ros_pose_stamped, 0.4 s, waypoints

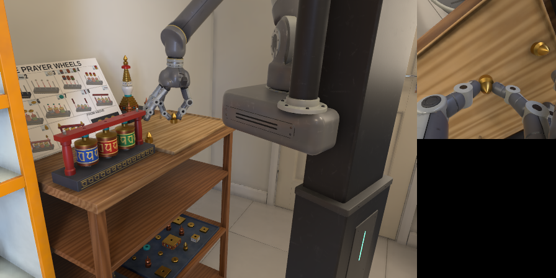R 561 19 82, 2 5 -100, 30 95 5, 16, tips 0 -21 175, 30 107 170, 0 18 178, -30 108 170. Base. Camera -381 669 396, 71 -62 -34, -65 -76 2
pose: {position: {x: 0.5608, y: 0.0190, z: 0.0816}, orientation: {x: 0.154, y: 0.988, z: 0.025, w: 0.005}}
gripper: {position: 0.0162}
thumb: {thumb_x: 0.0000, thumb_y: -0.0213, thumb_z: 0.1755}
index: {index_x: 0.0303, index_y: 0.1073, index_z: 0.1696}
middle: {middle_x: 0.0000, middle_y: 0.0182, middle_z: 0.1775}
ring: {ring_x: -0.0303, ring_y: 0.1076, ring_z: 0.1703}
base: {forward: 0.0000, left: 0.0000, turn_left: 0.000}

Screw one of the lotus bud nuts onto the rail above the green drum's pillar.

pose: {position: {x: 0.5434, y: 0.0637, z: 0.1563}, orientation: {x: -0.028, y: 0.999, z: 0.026, w: -0.001}}
gripper: {position: 0.0014}
thumb: {thumb_x: 0.0000, thumb_y: -0.0127, thumb_z: 0.1723}
index: {index_x: 0.0303, index_y: 0.0976, index_z: 0.1756}
middle: {middle_x: 0.0000, middle_y: 0.0060, middle_z: 0.1725}
ring: {ring_x: -0.0303, ring_y: 0.1045, ring_z: 0.1721}
base: {forward: 0.0002, left: 0.0000, turn_left: -0.001}
